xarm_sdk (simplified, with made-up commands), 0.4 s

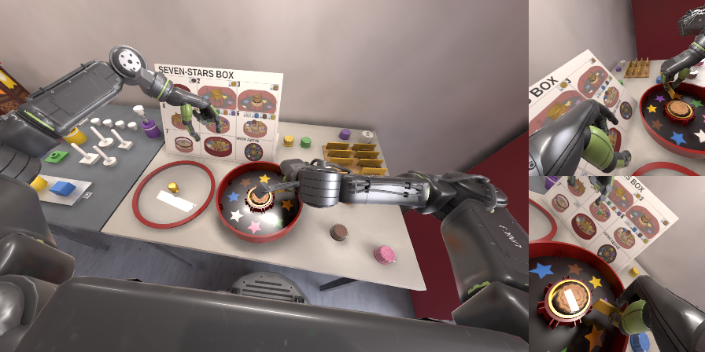R 394 -24 63, 10 2 -99, 96 25 10, 0, tips 14 39 124, 16 53 125, 6 45 63, -10 43 56, -22 42 51. L 495 225 159, -26 -23 -94, -63 78 -1, 33, tips 15 -14 124, 15 -80 125, 6 -43 74, -10 -40 66, -22 -39 60. Base. Camera 96 10 505, 59 7 -80, 11 -99 0
right.set_servo_cartesian([393.8, -23.8, 62.7, 174.2, 0.5, 104.5])
right.set_gripper_position(0)
right.move_thumb(14.4, 38.8, 124.1)
right.move_index(16.4, 53.3, 125.5)
right.move_middle(6.4, 44.7, 63.2)
right.move_ring(-10.3, 42.6, 56.4)
right.move_little(-21.9, 41.6, 51.5)
left.set_servo_cartesian([495.4, 225.1, 158.6, -179.3, -20.3, -141.3])
left.set_gripper_position(293)
left.move_thumb(15.0, -13.5, 124.3)
left.move_index(15.1, -79.7, 125.4)
left.move_middle(6.2, -43.5, 74.0)
left.move_ring(-9.7, -40.1, 66.0)
left.move_little(-21.7, -39.4, 59.6)
base.move(0.0, 0.0, 0.0)

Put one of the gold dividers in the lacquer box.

right.set_servo_cartesian([394.6, -25.8, 54.4, 174.2, 0.6, 104.5])
right.move_thumb(16.0, 45.9, 122.0)
right.move_index(17.8, 46.2, 122.8)
right.move_middle(6.4, 44.7, 63.0)
right.move_ring(-10.5, 42.0, 56.9)
right.move_little(-21.4, 41.1, 51.8)
left.set_servo_cartesian([495.3, 224.7, 158.7, -179.3, -20.2, -141.3])
left.set_gripper_position(295)
left.move_thumb(15.1, -13.1, 124.3)
left.move_index(15.1, -79.9, 125.4)
left.move_middle(6.2, -43.5, 73.4)
left.move_ring(-9.7, -40.0, 65.3)
left.move_little(-21.6, -39.4, 59.7)
base.move(-0.1, -0.1, 0.0)
